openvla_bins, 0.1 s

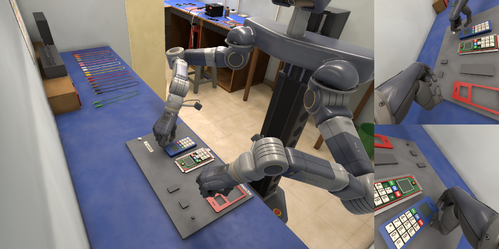R -78 83 926, -1 79 61, -50 52 -69, 8, tips 18 30 106, 18 63 108, 6 43 74, -10 40 66, -21 39 59. L 76 203 673, -4 79 61, 95 22 -22, 7, tips 18 -31 106, 18 -63 107, 7 -43 74, -10 -40 66, -22 -39 60. Base. Camera 673, 4 -79 -61

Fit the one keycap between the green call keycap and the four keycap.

114 123 133 126 154 149 20 128 128 128 128 128 128 128 128 128 128 128 128 128 128 128 128 128 128 128 128 128 18 128 128 128 128 128 128 128 128 128 128 128 128 128 128 128 128 128 128
